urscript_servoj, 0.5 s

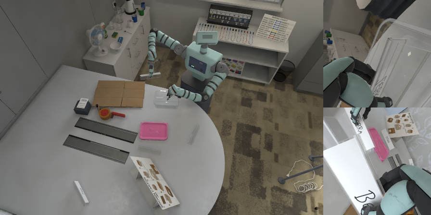R joints 51 106 -47 130 104 -54 20, 387 -324 1241, 12 -16 -98, 79 61 0, 28, tips 13 17 104, 18 58 105, 3 57 105. L joints 65 12 -35 78 117 -119 -52, 461 -57 1174, 40 -19 -90, 81 54 24, 25, tips 13 -20 104, 18 -58 105, 4 -57 105. Torso joints 433. Base. Camera 1437 661 2758, -44 -36 -82, -61 79 -2
servoj([0.8913, 1.8556, -0.8199, 2.2712, 1.8182, -0.9358, 0.3484]) # right
rq_move(168) # right
set_thumb([0.013, 0.017, 0.104]) # right
set_index([0.018, 0.058, 0.105]) # right
set_middle([0.003, 0.057, 0.105]) # right
servoj([1.1278, 0.2151, -0.6191, 1.3556, 2.0365, -2.0731, -0.9137]) # left
rq_move(175) # left
set_thumb([0.013, -0.020, 0.104]) # left
set_index([0.018, -0.058, 0.105]) # left
set_middle([0.004, -0.057, 0.105]) # left
set_torso([0.433])
set_base([0.000, 0.000, 0.0000])

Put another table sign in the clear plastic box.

servoj([0.8895, 1.8605, -0.8207, 2.2727, 1.8196, -0.9312, 0.3436]) # right
rq_move(215) # right
set_thumb([0.013, 0.030, 0.102]) # right
set_index([0.017, 0.047, 0.103]) # right
set_middle([0.004, 0.052, 0.104]) # right
servoj([1.0097, 0.2035, -0.7135, 1.3038, 1.8648, -1.8754, -1.1294]) # left
rq_move(222) # left
set_thumb([0.014, -0.033, 0.101]) # left
set_index([0.017, -0.049, 0.102]) # left
set_middle([0.005, -0.052, 0.103]) # left
set_base([0.000, 0.000, 0.0002])
